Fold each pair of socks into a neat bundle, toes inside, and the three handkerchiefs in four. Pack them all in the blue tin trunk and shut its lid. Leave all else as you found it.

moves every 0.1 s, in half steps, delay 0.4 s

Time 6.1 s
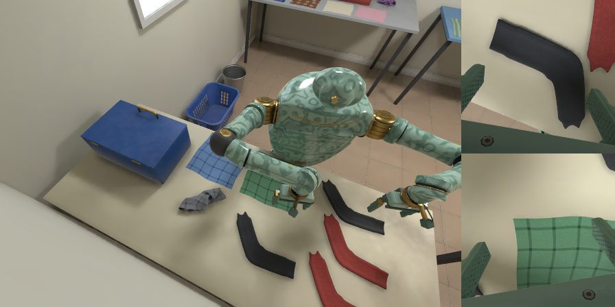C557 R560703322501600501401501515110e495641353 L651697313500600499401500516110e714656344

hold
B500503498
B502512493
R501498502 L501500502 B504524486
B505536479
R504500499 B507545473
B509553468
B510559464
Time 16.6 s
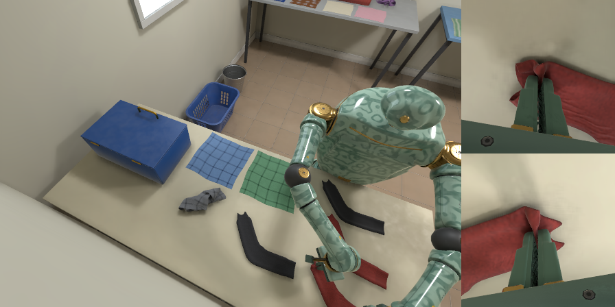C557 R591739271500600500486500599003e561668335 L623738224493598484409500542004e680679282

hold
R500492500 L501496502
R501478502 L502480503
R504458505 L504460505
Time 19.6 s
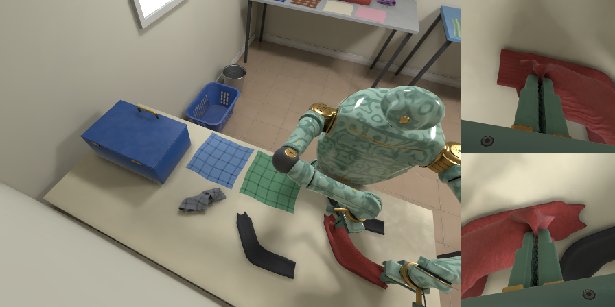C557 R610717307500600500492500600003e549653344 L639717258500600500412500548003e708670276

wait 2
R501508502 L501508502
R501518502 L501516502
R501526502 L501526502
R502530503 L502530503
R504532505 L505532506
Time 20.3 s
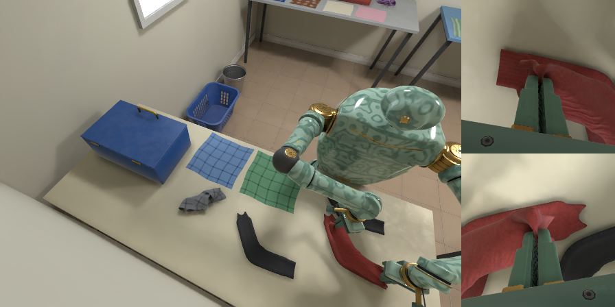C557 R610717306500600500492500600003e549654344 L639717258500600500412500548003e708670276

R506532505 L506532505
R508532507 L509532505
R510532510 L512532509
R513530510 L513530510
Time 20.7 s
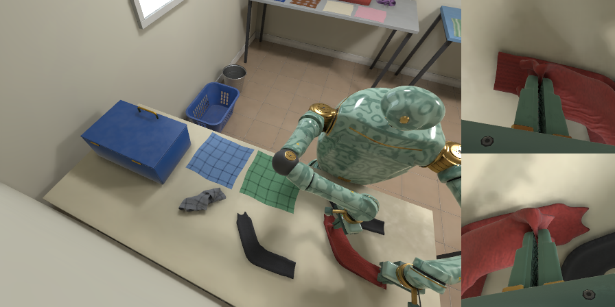C557 R611723307500600500492500600003e549657343 L639722258500600500412500548003e709673277

R513530510 L516528510
R513530510 L514530512
R513528510 L513528510
R509524508 L511522507
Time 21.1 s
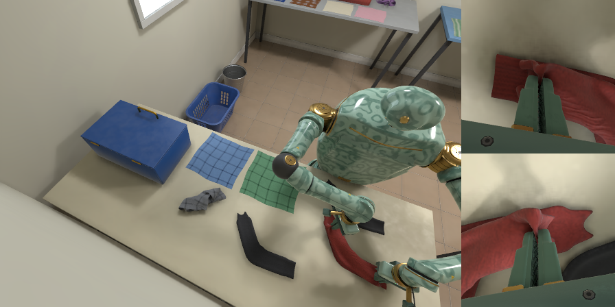C557 R612730308500600500492500600003e550661342 L641729259500600500412500548003e711677277

R505516506 L506516505
R504508505
hold
L501500502
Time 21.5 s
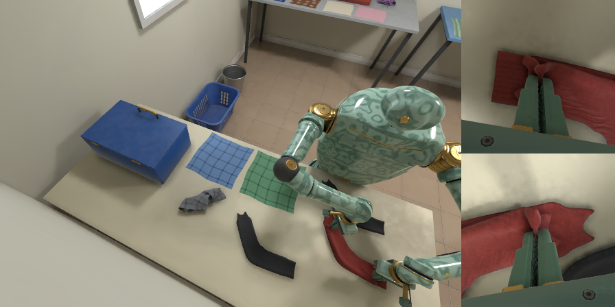C557 R615737310500600500492500600003e552666340 L644736262500600500412500548003e714681278

hold
R500500503500500500540 L503500500500500500540
R499500511500500500540 L509500495500500500540
R499498521500500500527 L518498491500500500521
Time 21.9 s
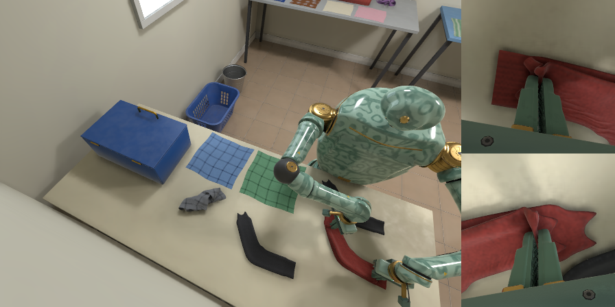C557 R616738311500600500492500600003e552667340 L645737262500600500412500548003e715682279

R497496522 L518496491
R498494520 L515492493
R500482513 L510482497
R501468507 L508468497
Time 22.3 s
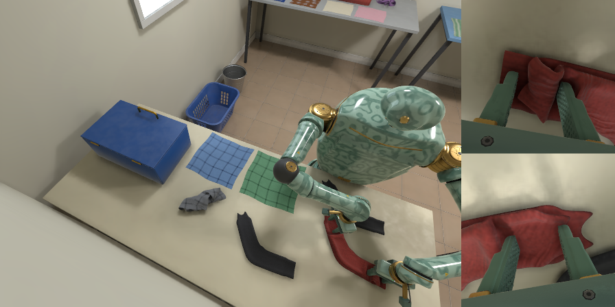C557 R616738313500600500492500600045e551667341 L647737261500600500412500548045e716682279

R501458504 L506458498
R500454503 L506452501
R500448503 L504446502
R501448502 L502446503
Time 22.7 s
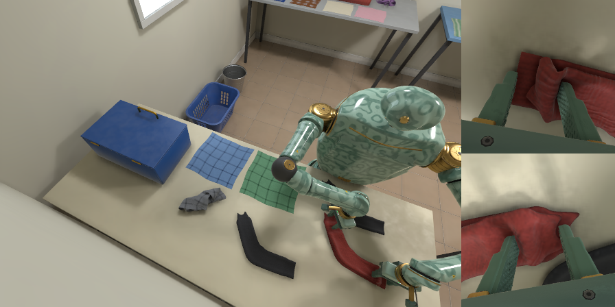C557 R615735316500600500492500600045e550664342 L649734260500600500412500548045e718680279

R501466502 L501464502
R501488502
hold
hold
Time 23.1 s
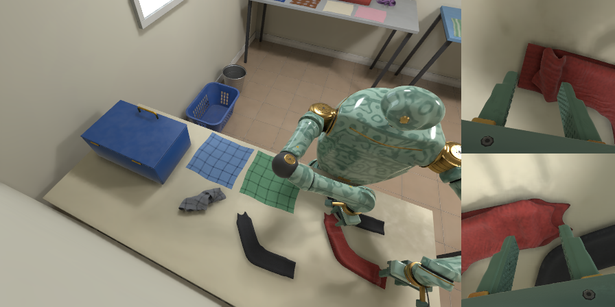C557 R615724316500600499492501600045e549658343 L650723260500600499412500548045e719673278

R501510502 L504498499
R501522502500502500500e505522496 L508498497
R504534502 L513498495
R505540503500502500500 L515500493
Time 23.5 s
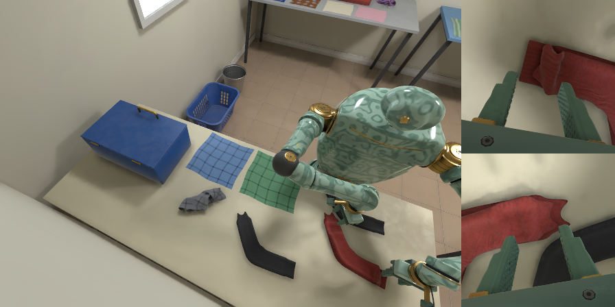C557 R616723316500600500492500600045e549657343 L650722260500600500412500548045e719672278

R504540505500502500500 L517500492
R502536503500504500500 L517498492
R501530502 L517498492
R501526502 L517498492
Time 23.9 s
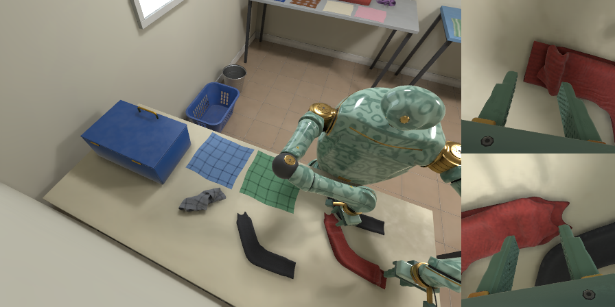C557 R616728316500600500493500600045e550660342 L652722259500600500412500548045e721672278

R501522502 L518500491
R501518502 L517500492
R500512500 L513498495
R500508500 L510498497
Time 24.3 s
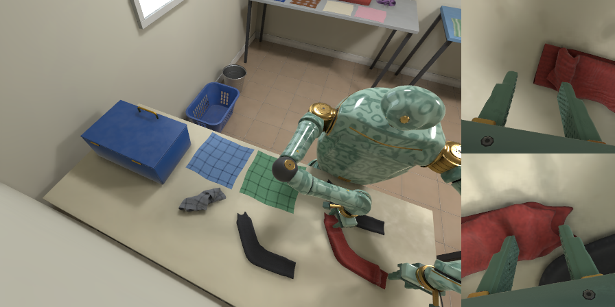C557 R616736316500600500495500600045e550665341 L655722257500600500412500548045e723672279

hold
hold
hold
R500506500500500500497 L500500500
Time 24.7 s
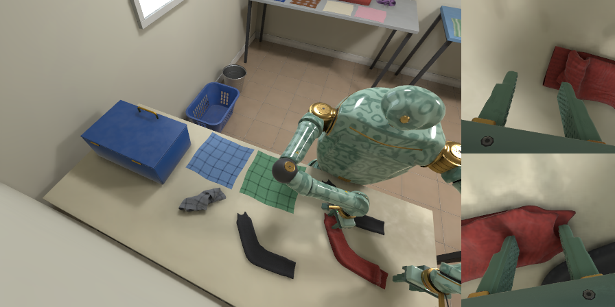C557 R617739316500600500495500600045e551668341 L658722255500600500412500548045e726672279

R499506498
R499506498503500500497
hold
R500506500501500502497
R500506497
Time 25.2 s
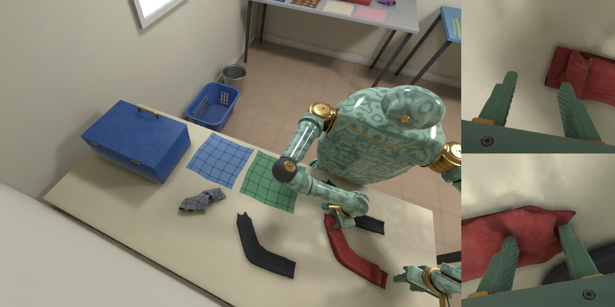C557 R617739316500600499495501600042e551668341 L659722255500600500412500548045e726672279

R499506498503500500497
R500506497
R499506498502500499497
R499506498500500500500
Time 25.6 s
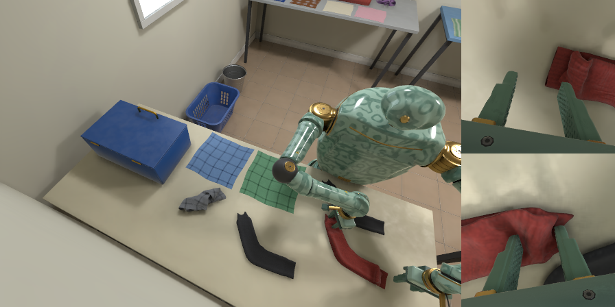C557 R617739316500600499495501600036e551668341 L659722255500600500412500548045e726672279

R499506498501500502497
R500506497
R499506498502500499497
R499506498
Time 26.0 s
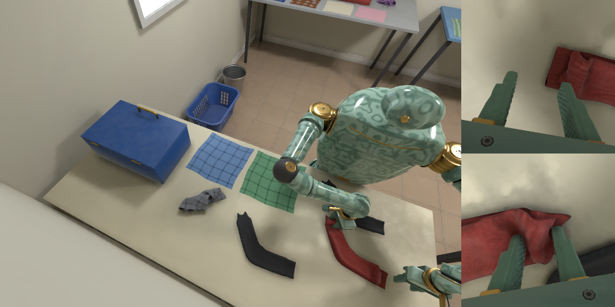C557 R617739315500600500495500600030e551668341 L659722255500600500412500548045e726672279

R499506498501500502497
R500506497
R500506497501500502497
hold
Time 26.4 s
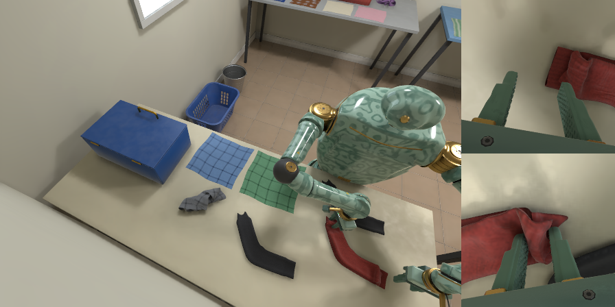C557 R617739314500600500494500600024e551668341 L659722255500600500412500548045e726672279

R499506498502500499497
R499506496
R500506497500500500497
R500506497
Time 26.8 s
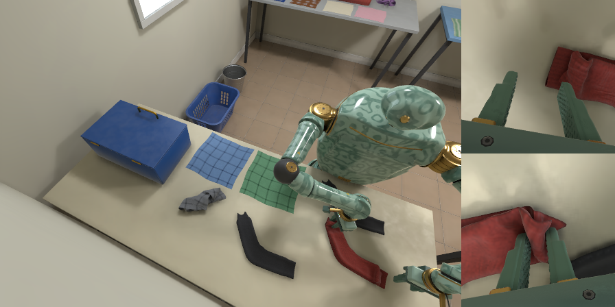C557 R617739313500600500494500600018e552667340 L659722255500600500412500548045e726672279

R499506498501500502497
R499506498
R499506498500500500497
R499506496
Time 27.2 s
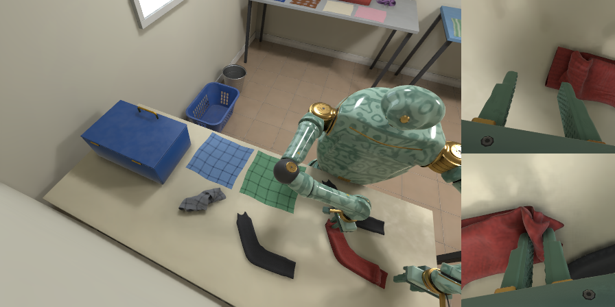C557 R617739313500600500494500600012e552668340 L659722255500600500412500548045e726672279

hold
R500506497
hold
hold
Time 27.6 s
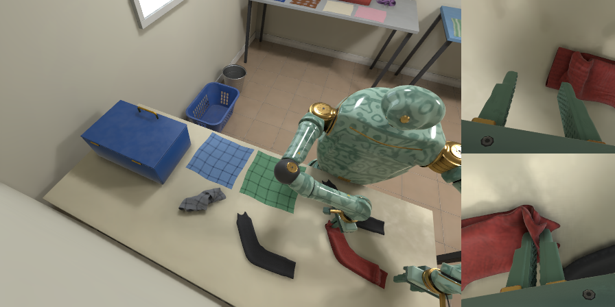C557 R617739312500600499494501600006e552668340 L659722255500600500412500548045e726672279

hold
R499504498501500502504
R499502498
R499496498
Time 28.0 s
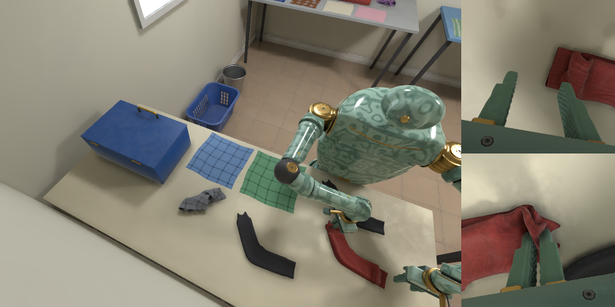C557 R617739312500600499494501600006e552668340 L659722255500600500412500548045e726672279

R499490498
R501480494
R500470490
R502466486
R502466483502498499500
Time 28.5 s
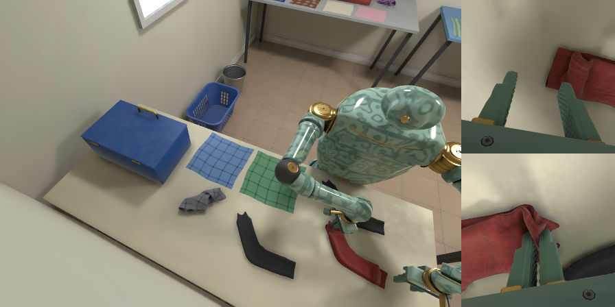C557 R617738311499600500494500600005e553667340 L659722255500600500412500548045e726672279

R501468479500496500500
R502468476500494500500
R502472470500492500500
R504480466500490500500
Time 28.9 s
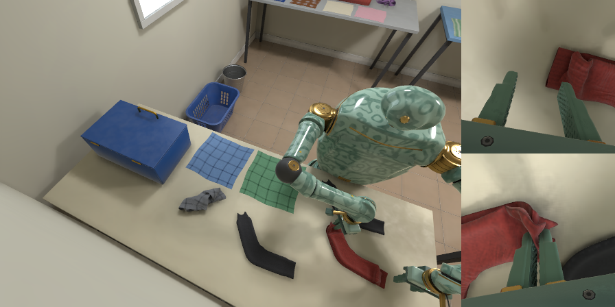C557 R617733309499600500494500600005e553664340 L659722255500600500412500548045e726672279

R506488465500488500500
R507492464500484500500
R507494464500484500500
R509496463499484498500
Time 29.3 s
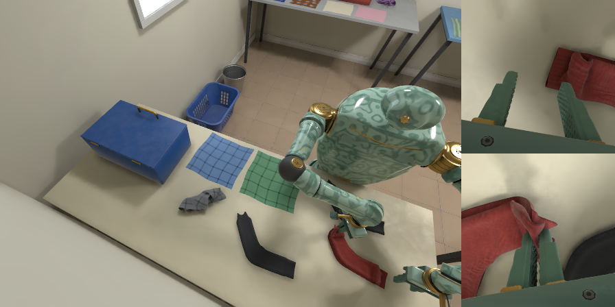C557 R617727303500600500489500599005e556659338 L659722255500600500412500548045e726672279

R509502463497484500500
R512506463498484501500
R514514466500486500500
R514520469500488500500
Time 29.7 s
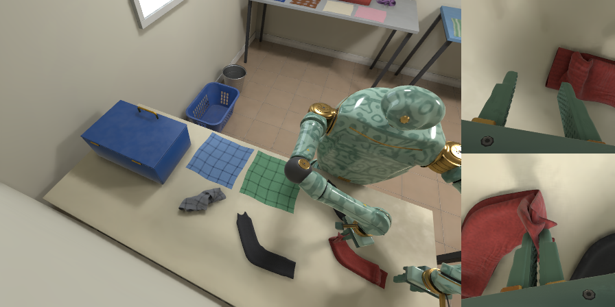C557 R618725296500600501480499598005e560658336 L659722255500600500412500548045e726672279

R510524474500490500500
R510524480498492501500
R506524485497494500500
R506524488499494498500
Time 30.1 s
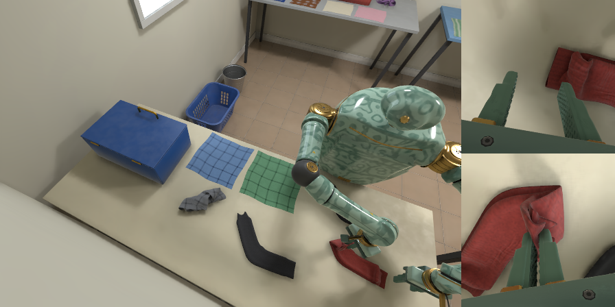C557 R621727288500600500469500595005e566658333 L659722255500600500412500548045e726672279

R502522493
R502516496500498500500
hold
hold
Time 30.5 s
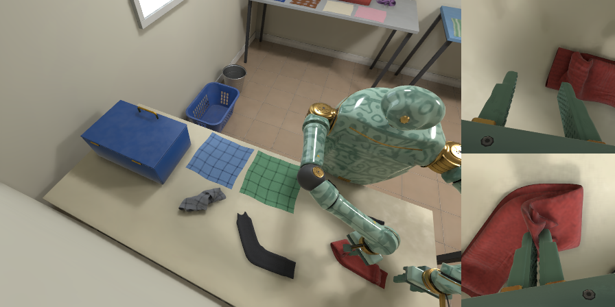C557 R623733283500600500463500593005e571663331 L659722255500600500412500548045e726672279

hold
hold
hold
hold
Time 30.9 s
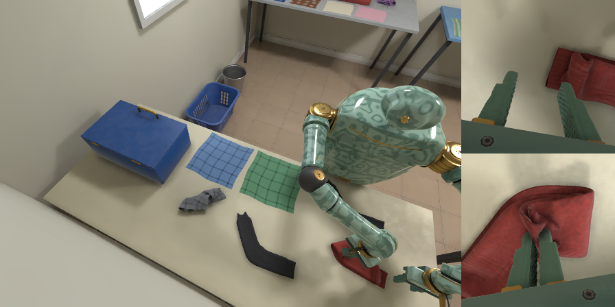C557 R623735282500600500462500592005e572664331 L659722255500600500412500548045e726672279

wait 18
R503498495500500500530
R507496489
R507492487
R505484486
R504472489
R503460495
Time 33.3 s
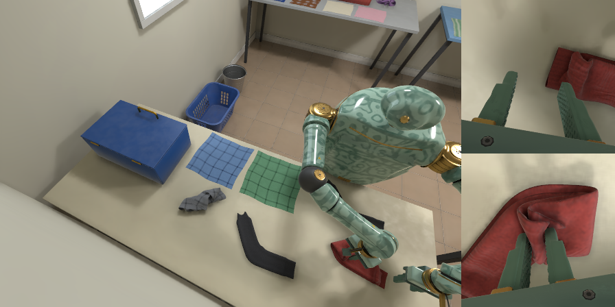C557 R624735281500600500462500592035e573664330 L659722255500600500412500548045e726672279

R494448502
R482444509
R471448518
R461456525e454476518
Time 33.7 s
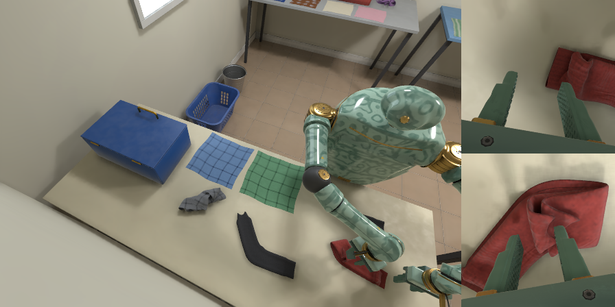C557 R625730278500600500462500592035e575661330 L659722255500600500412500548045e726672279

R446464535e438482525
R432468543
R424476546
R423486547501504502500
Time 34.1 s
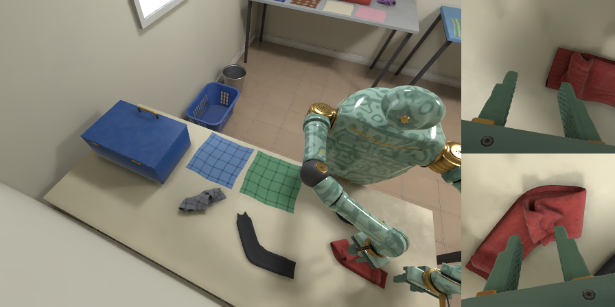C557 R619719281500600500462500592035e568654333 L659722255500600500412500548045e726672279

R424494549501510502500
R426498548500514500500
R426500545500516500500
R430500544503516500500
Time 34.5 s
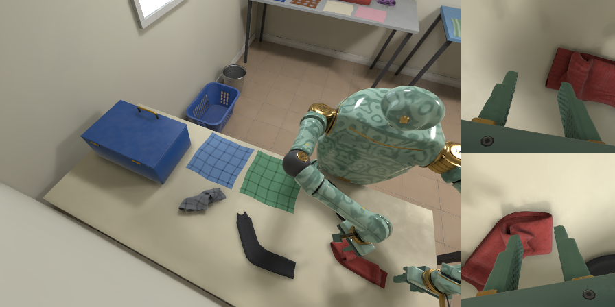C557 R606714289500600499462501592035e557651339 L659722255500600500412500548045e726672279

R457500529
hold
R498500501
hold
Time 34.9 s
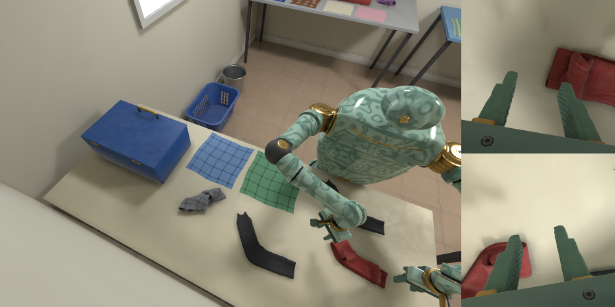C557 R590714299500600499471501596035e542650350 L659722255500600500412500548045e726672279

L498498501
L492504506
L486510511
L477516516500502500500
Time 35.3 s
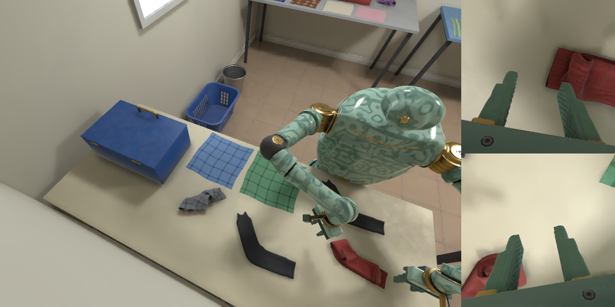C557 R587714301500600500474500596035e538650354 L659722255500600500412500548045e726672279

L471520518
L468522520500502500500
L469522519500502500500
L475516517
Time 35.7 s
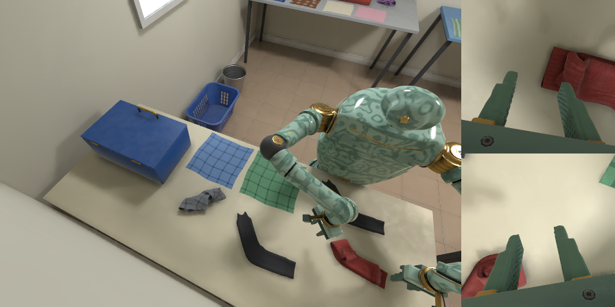C557 R587714302500600500474499596035e538650354 L656724257500600500412500548045e724673279

L483512511500502500500
L491506507
hold
hold
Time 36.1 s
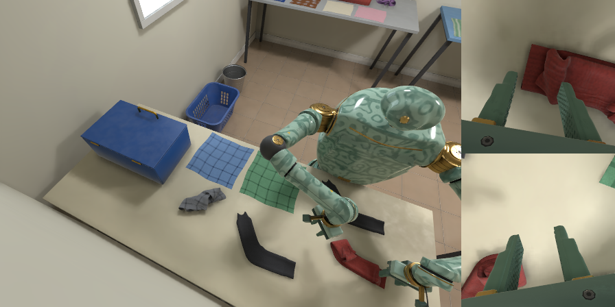C557 R587714302500600500474500596035e538650354 L650728260501600500413501549045e719676278

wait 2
L501502502501500502497
L503508500
L503516500500500503500
L503520500501500504500
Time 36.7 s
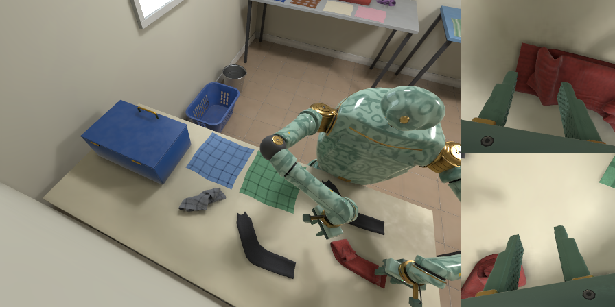C557 R587714302500600500474500596035e538650354 L648729261500600500413501550045e718676278

L503522500e505524506
L503520500502500503500
L501520502502500503500
L503520500
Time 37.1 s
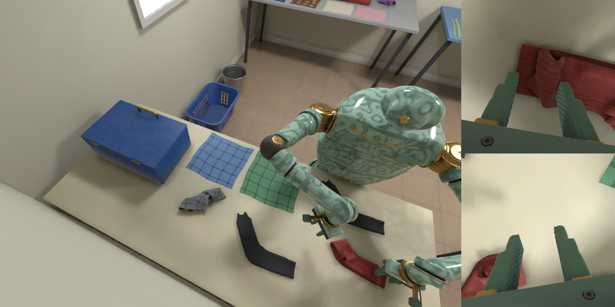C557 R587714302500600500474500596035e538650354 L649732261499600500413499550042e719679279

L503516500500500503500
L501510502
L501504502501500502500
hold
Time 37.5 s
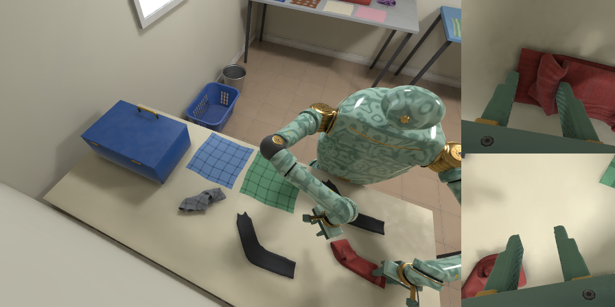C557 R587714302500600500474500596035e538650354 L649736261497600502413496550042e720683280

hold
L498502501500500500497
hold
L497502502500500500497
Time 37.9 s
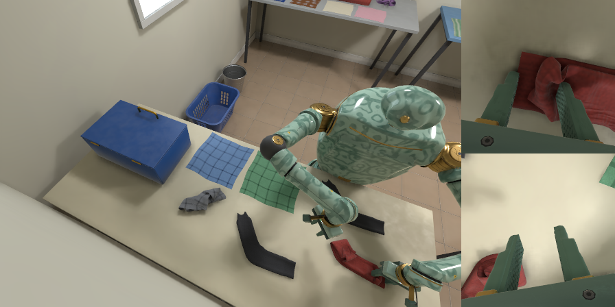C557 R587714302500600500474500596035e538650354 L649738261495600503414495550042e721684280

hold
L498502504500500500497
L497502505
L495502504500500500497
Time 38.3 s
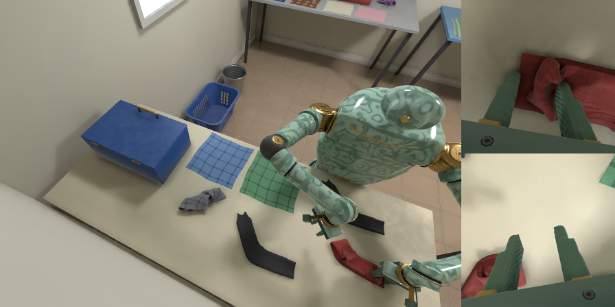C557 R587714302500600500474500596035e538650354 L649738261495600503414495550036e721684280

hold
L497502502500500500497
hold
L498502504500500500497
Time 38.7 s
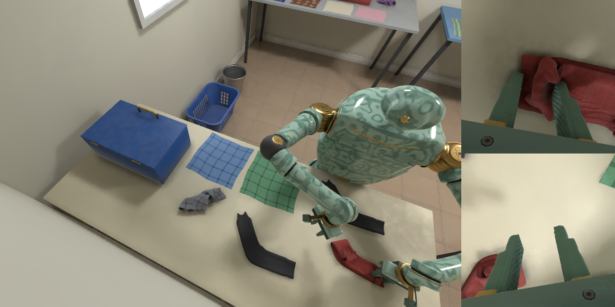C557 R587714302500600500474500596035e538650354 L649738261495600503414495550033e720684280

L497502505
L495502504500500500497
hold
L497502502499500498497
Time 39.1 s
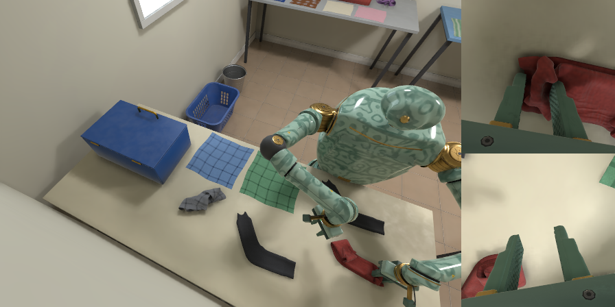C557 R587714302500600500474500596035e538650354 L648738262495600503414494550024e720684280

hold
L498502504500500500497
L498502504
L497502502502500499497
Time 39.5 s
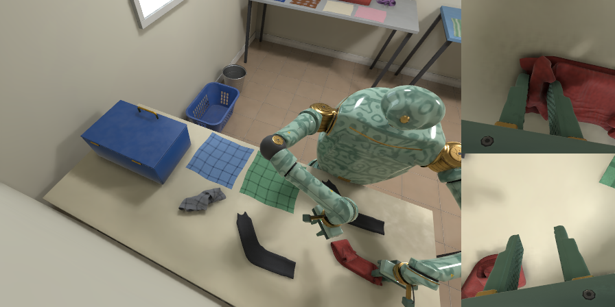C557 R587714302500600500474500596035e538650354 L647738262495600503414494550019e719684280

L497502502
L497504502500500500497
hold
L498502504500500500497
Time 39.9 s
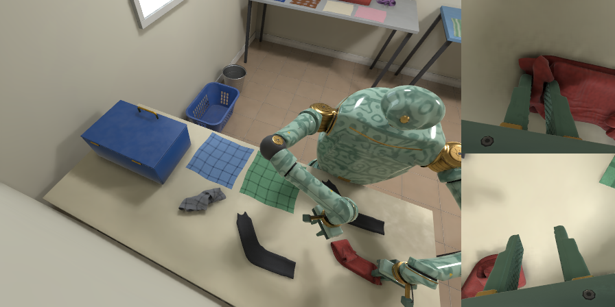C557 R587714302500600500474500596035e538650354 L647738262495600502414495550016e719684280

L497502505
L497504502
hold
hold
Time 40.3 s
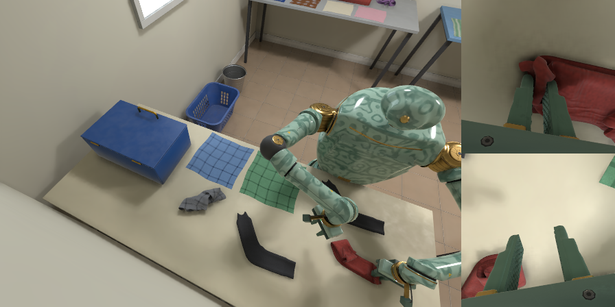C557 R587714302500600500474500596035e538650354 L646738263495600503414495550010e718684280

hold
L500502503500500500497
R497500500
R494500499 L500498503
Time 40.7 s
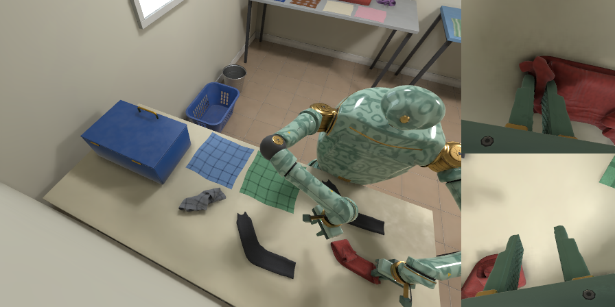C557 R587714302500600500474500596035e538650354 L646738263495600503414495550010e718684280

R492498499 L500492503500500500497
R490498500 L497484502499500498500
R486498501 L495476504498500494500
R483500501 L492468506498502494500
R481498502 L489462509496504495500
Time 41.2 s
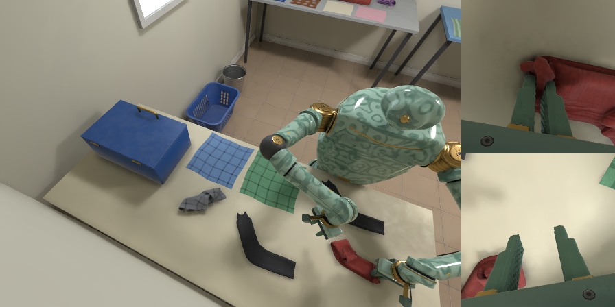C557 R586714301500600500474500596035e538650355 L645737263495600503414495550007e718683279

R481498502 L486462511498506497500
R480498500 L480466513498508497500
R480500500 L477468516499510498500
R480500500 L475468517502514499500
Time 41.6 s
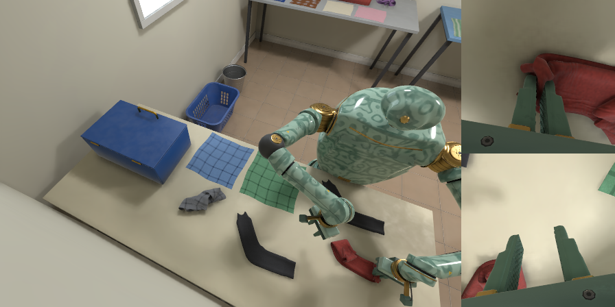C557 R583714301500600500474500596035e536650356 L644732264498600501414498551007e715679278

R480498500 L473474521502514499500
R482498499 L472480522500514500500
R484500499 L470484523500518500500
R488500501 L468488525501522502500
